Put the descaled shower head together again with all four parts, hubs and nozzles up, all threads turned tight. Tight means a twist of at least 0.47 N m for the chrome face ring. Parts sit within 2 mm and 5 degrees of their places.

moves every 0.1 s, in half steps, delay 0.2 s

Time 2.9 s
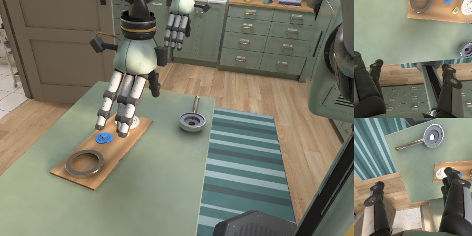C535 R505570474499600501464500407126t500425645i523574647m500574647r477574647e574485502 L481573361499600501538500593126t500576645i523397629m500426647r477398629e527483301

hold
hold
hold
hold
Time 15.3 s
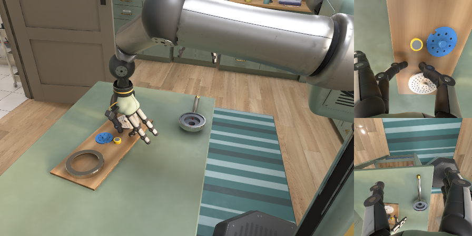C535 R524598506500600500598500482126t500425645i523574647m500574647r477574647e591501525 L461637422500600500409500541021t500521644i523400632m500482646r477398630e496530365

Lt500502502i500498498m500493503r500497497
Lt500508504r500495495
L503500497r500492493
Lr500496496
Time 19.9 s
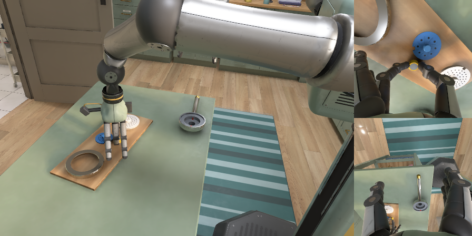C535 R524598506500600500598500482126t500425645i523574647m500574647r477574647e591501525 L455637412500600500480500598017t500520644i523405636m500485645r477407637e494530358

Lt500491497m500514495
Li500504502m500512496
Lt500493498i500504502m500510496r500502501
L503492497t500494498i500504502m500510497
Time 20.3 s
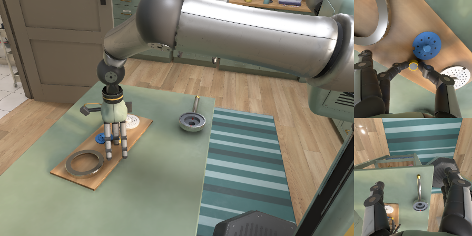C535 R524598506500600500598500482126t500425645i523574647m500574647r477574647e591501525 L455637412500600500480500598018t500520644i523412640m500484646r477411640e494530358

L504480498i500505502m500509497r500502501
L509462502t500494498i500505502m500508497r500503502
L520448507500498500500t500495498i500505502r500504502
L547454516500494500500t500495499i500504502m500507498
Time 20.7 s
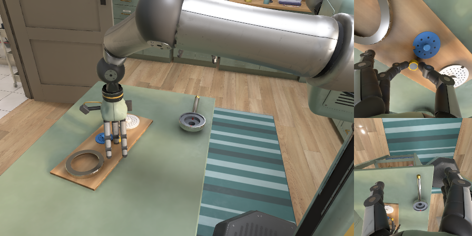C535 R524598506500600500598500482126t500425645i523574647m500574647r477574647e591501525 L456634412500600500480500598019t500520644i523417643m500484646r477413641e494527357

L574472527500490500500r500501500
L597490538500486500500r500502501
L610498547500484500500
L614502548498484499500i500499499r500503501e507494535
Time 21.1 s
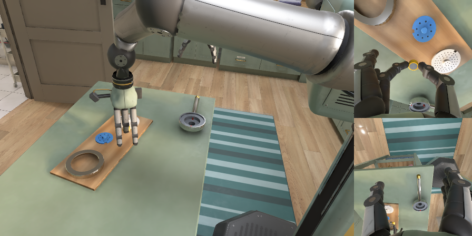C535 R524598506500600500598500482126t500425645i523574647m500574647r477574647e591501525 L468626417500600500474500597019t500520644i523422645m500483646r477416643e495522355

L617504551500484500500t500496499i500497498m500506498r500501500
L617502551500482500500t500497499i500495497m500505499r500499499
L614502548500482500500i500493497r500495498
L607504544500484500500i500493497m500504499r500494497
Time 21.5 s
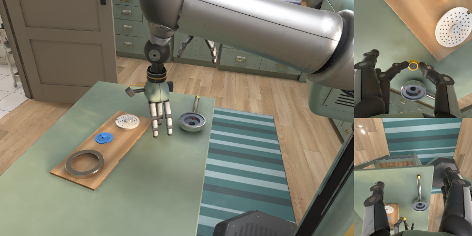C535 R524598506500600500598500482126t500425645i523574647m500574647r477574647e591501525 L493626428500600500462500593019t500520645i523421644m500483646r477419644e496522363

L592506537500488500500t500498500i500493496m500504499r500494496
L567510526500492500500t500499500i500494496m500503499r500494496
L539514515500494500500i500493496m500502499r500493496
L515510505i500493496r500493496
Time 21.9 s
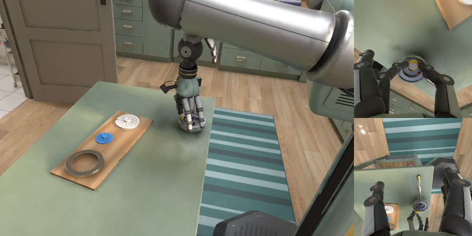C535 R524598506500600500598500482126t500425645i523574647m500574647r477574647e591501525 L515626438500600500452500588020t500521645i523413640m500483647r477413640e499525374

L506506500i500494496m500501499r500495496
Lt500499500i500496497m500501500r500495496
Lt500498499m500502499r500495496
Lt500497499i500499499m500505499r500495496
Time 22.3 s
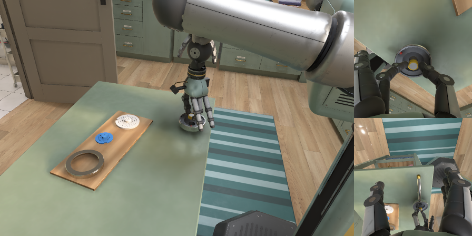C535 R524598506500600500598500482126t500425645i523574647m500574647r477574647e591501525 L518628439500600500451500587021t500521645i523405635m500482646r477406636e499526375

Li500502501r500498498
hold
Li500503502m500504499r500501501
Lm500503499r500503502
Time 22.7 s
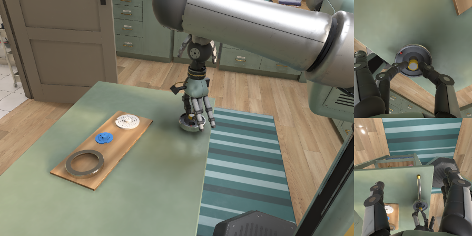C535 R524598506500600500598500482126t500425645i523574647m500574647r477574647e591501525 L518628439500600500451500587020t500521645i523405635m500483646r477402634e499526375

Lt500498499i500500501m500502499
L503512500t500499500i500499499r500501500
L506524502i500498498r500499499
L507526501t500498499m500504499
L503520500t500497499i500499500r500500501
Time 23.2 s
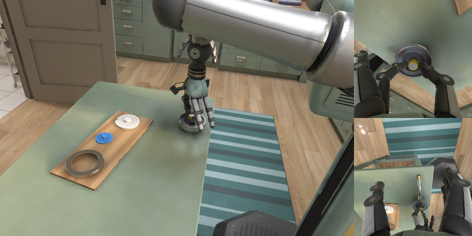C535 R524598506500600500598500482126t500425645i523574647m500574647r477574647e591501525 L518629440500600500451500587020t500521645i523406636m500482646r477405635e500528376

L501512498i500501501m500504499r500502502
Li500503502r500503502
Li500502501r500501501
Li500502501r500501500
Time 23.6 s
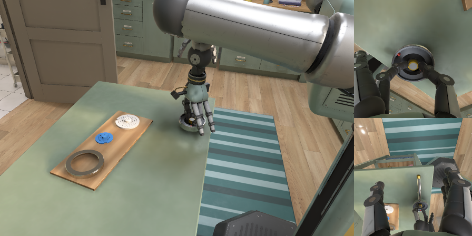C535 R524598506500600500598500482126t500425645i523574647m500574647r477574647e591501525 L519633440500600500451500587020t500521645i523405635m500483646r477405635e500530377

L500502497
L500504497r500500499
L503504497r500501500
L503504497
L501504498
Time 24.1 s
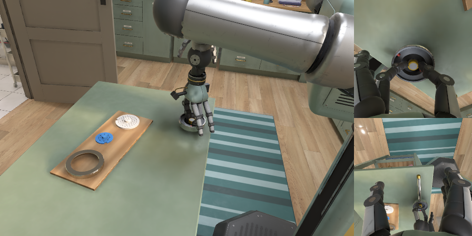C535 R524598506500600500598500482126t500425645i523574647m500574647r477574647e591501525 L519633440500600500451500587020t500521645i523408637m500483646r477407636e500530377

L501504498
hold
hold
Lm500503499r500499500
Lt500499500m500501500r500499500
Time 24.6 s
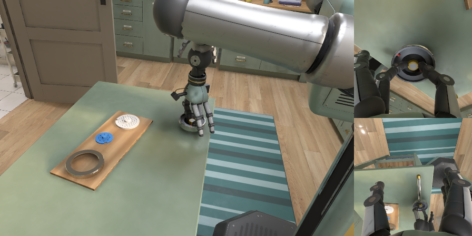C535 R524598506500600500598500482126t500425645i523574647m500574647r477574647e591501525 L519634440500600500451500587020t500521645i523408637m500483646r477407636e500530377

Lt500501500m500499500r500501500
Lr500501500
Lt500501500m500499500
Lt500502500m500499500
Lt500503500m500497500
Lt500504500m500496500
Lt500505500m500495500
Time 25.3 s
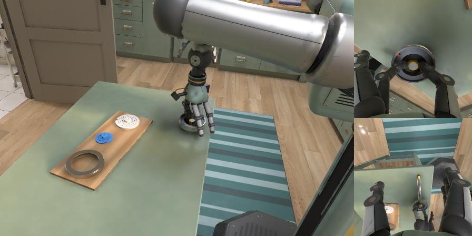C535 R524598506500600500598500482126t500425645i523574647m500574647r477574647e591501525 L519634440500600500451500587022t500522645i523408637m500482647r477408636e500530377

Lt500505500m500495500
Lt500506501m500495501
Lm500494501
Lt500506501
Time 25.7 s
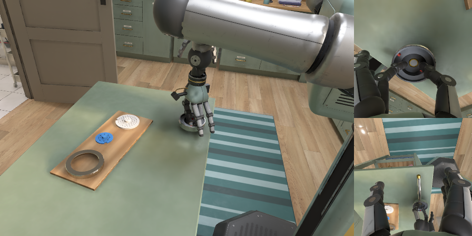C535 R524598506500600500598500482126t500425645i523574647m500574647r477574647e591501525 L519633440500600500451500587025t500523644i523408637m500481645r477408636e500530377

hold
Lt500506501m500493502
Lt500507501
L500498497m500492502
L500492497
L500480497t500506502m500492502
L501468498t500506502i500495497r500496498
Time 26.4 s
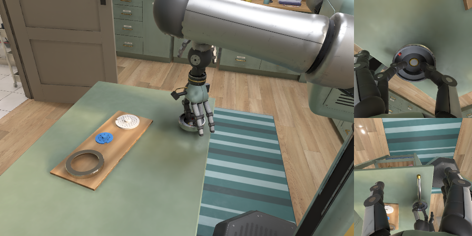C535 R524598506500600500598500482126t500425645i523574647m500574647r477574647e591501525 L519632440500600500451500587031t500526644i523408637m500478646r477408636e500529377

L501466498t500500501i500490492m500501500r500490493e502464494
L503474497t500492498i500493495m500513496r500493495e506464500
L503486497t500496499i500494495m500504499r500494495e506474502
Lt500495499m500505499
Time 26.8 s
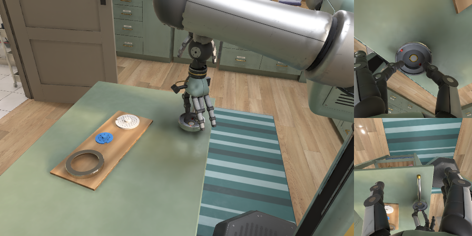C535 R524598506500600500598500482126t500425645i523574647m500574647r477574647e591501525 L519626440500600500451500587035t500529646i523400632m500476647r477400632e500524376

Lt500499500m500497501
hold
hold
hold
Lt500501501m500498501
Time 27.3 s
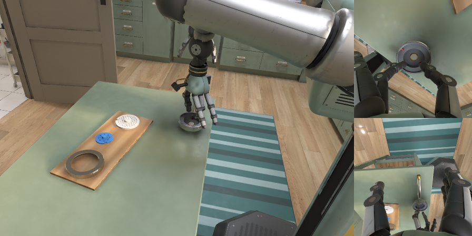C535 R524598506500600500598500482126t500425645i523574647m500574647r477574647e591501525 L519625440500600500451500587030t500525645i523398630m500477646r477398629e500523376

Lt500510503m500489503
Lt500527505m500472504
Lt500541502m500459501
Lt500540498m500459497
Lt500528496m500472496
hold
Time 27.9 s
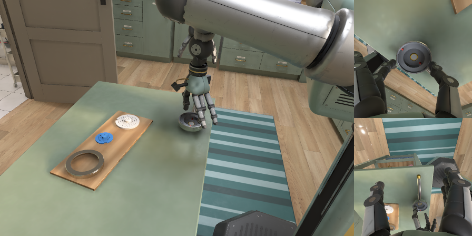C535 R524598506500600500598500482126t500425645i523574647m500574647r477574647e591501525 L519625440500600500451500587100t500558649i523398630m500440650r477398629e500523376

Lt500509497
hold
L500500497t500500499m500501500
L497500497t500491499m500505500
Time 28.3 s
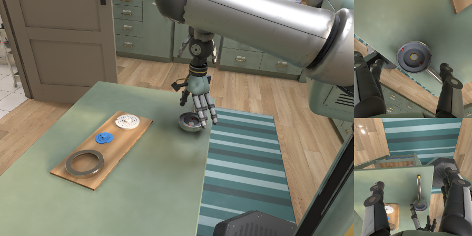C535 R524598506500600500598500482126t500425645i523574647m500574647r477574647e591501525 L519625440500600500451500587126t500573646i523398630m500426647r477398629e500523376

L491500495500498500500t500489500m500508500
L481502492500496500500t500489499m500510499
L471502488500494500500t500492499m500510499
L459500483500490500500t500494499m500510499
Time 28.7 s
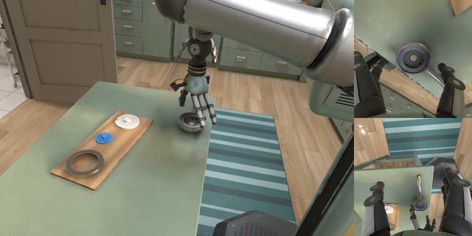C535 R524598506500600500598500482126t500425645i523574647m500574647r477574647e591501525 L517625439500600500450500586111t500563645i523398630m500434647r477398629e500522375

L449500480502488501500t500495500m500510500
L439500476502488501500t500495500m500511500
L433502474500486500500t500494500m500512500
L430500474500486500500t500493500m500512497
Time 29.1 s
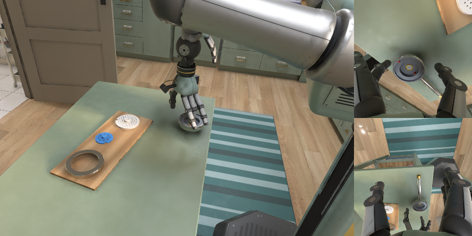C535 R524598506500600500598500482126t500425645i523574647m500574647r477574647e591501525 L505625436500600500443500582093t500557645i523398630m500447646r477398629e498523369

L431500475500486500500t500492500m500512492
L429500476500484500500t500492500m500511488
L430502474500484500500t500492497m500510487
L430500474502486501500t500492494m500504493
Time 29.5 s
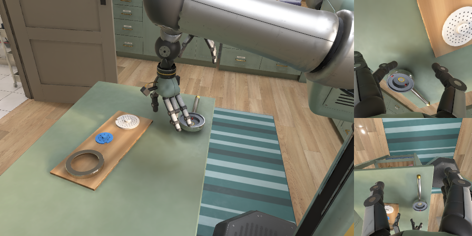C535 R524598506500600500598500482126t500425645i523574647m500574647r477574647e591501525 L490625431500600499434501575069t500550645i523398630m500463639r477398629e496523364

L430500474502486501500t500491491m500503495
L428500473500484500500t500491488m500501498
L429502476500486500500t500492490
L429500476502486501500t500497495
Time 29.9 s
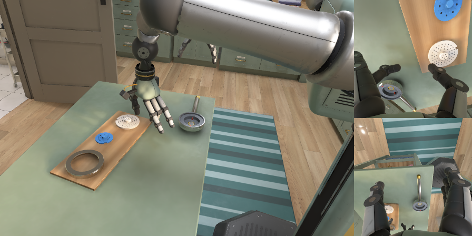C535 R524598506500600500598500482126t500425645i523574647m500574647r477574647e591501525 L474625425500600500426501567052t500539637i523398630m500469631r477398629e495524361

L431500475502486501500t500499497
L431500475500484500500t500499498
L433502477500486500500t500499501m500502499
L437504478500488503500t500498502i500502501m500507498r500503503
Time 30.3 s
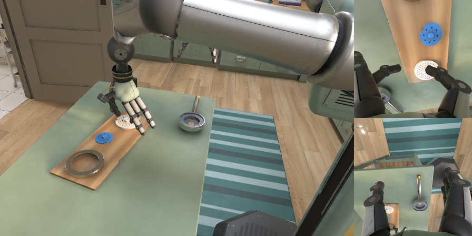C535 R524598506500600500598500482126t500425645i523574647m500574647r477574647e591501525 L458625420501600500419501558048t500534630i523398630m500469630r477398629e495526362

L446510483500488503500t500499499i500500499m500500501r500499500
L464518487502492501500t500499498i500498498m500498501
L477524490502496501500i500498498
L488522492
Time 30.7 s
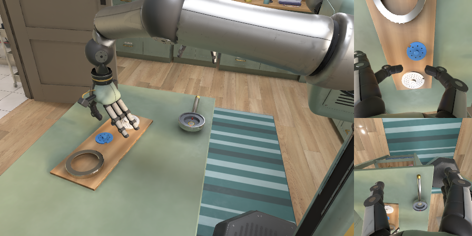C535 R524598506500600500598500482126t500425645i523574647m500574647r477574647e591501525 L446627417500600500414500552044t500533630i523401633m500471630r477398629e496530366

L498516496500498500500i500496496
L501508498i500497498
hold
Li500496496
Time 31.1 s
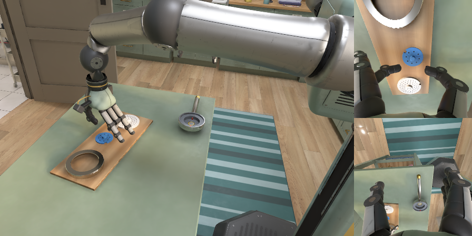C535 R524598506500600500598500482126t500425645i523574647m500574647r477574647e591501525 L444630416500600500414500550046t500533629i523401632m500469631r477399630e496533368

hold
Li500498498
hold
hold
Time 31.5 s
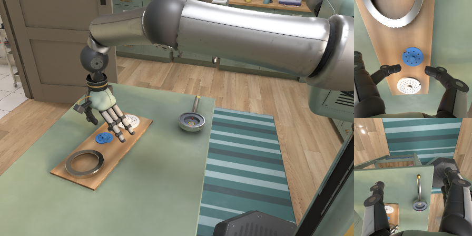C535 R524598506500600500598500482126t500425645i523574647m500574647r477574647e591501525 L444631416500600500414500550046t500533629i523397629m500469631r477399630e496533368

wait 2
L504516495t500497500m500501500
L504530493t500493500m500505500
L504542493
L502546494t500494500m500505500
L503538497m500505500
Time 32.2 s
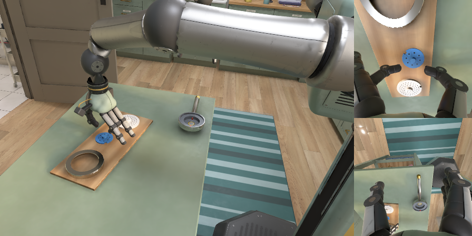C535 R524598506500600500598500482126t500425645i523574647m500574647r477574647e591501525 L444635415500600500414500550041t500529629i523397629m500471631r477399630e496536368

L501522498t500497500m500505500
L503510497m500505500
Lt500498500m500505500
Lt500498500m500505500
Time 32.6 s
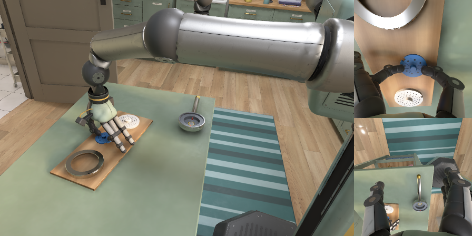C535 R524598506500600500598500482126t500425645i523574647m500574647r477574647e591501525 L444641415500600500414500550030t500525629i523397629m500477630r477399630e496540369

Lt500497500m500505500
Lt500497500m500504500
Lt500497501m500504501
Lt500497501m500504501
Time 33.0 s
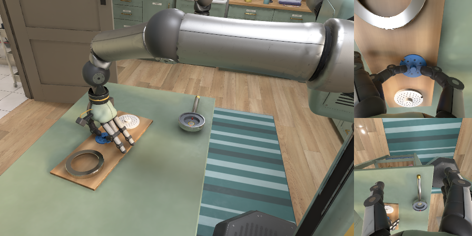C535 R524598506500600500598500482126t500425645i523574647m500574647r477574647e591501525 L444641415500600500414500550023t500523628i523397629m500483630r477399630e496540369

Lt500496501m500504501
Lt500496500m500505500
Lt500496500m500502500
Lt500496500m500499500
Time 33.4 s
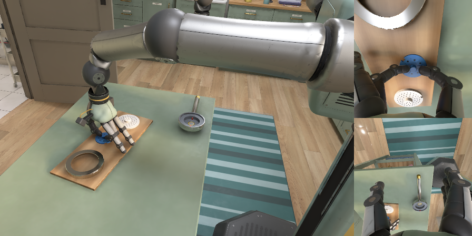C535 R524598506500600500598500482126t500425645i523574647m500574647r477574647e591501525 L444641415500600500414500550015t500520629i523397629m500487631r477399630e496540369

Lt500496500
Lt500499499i500501501m500505498r500499499
Lt500493495i500505504m500516491r500501501
Lt500488492i500506505m500525484r500504504
L504494498t500485491i500506505m500525482r500507506
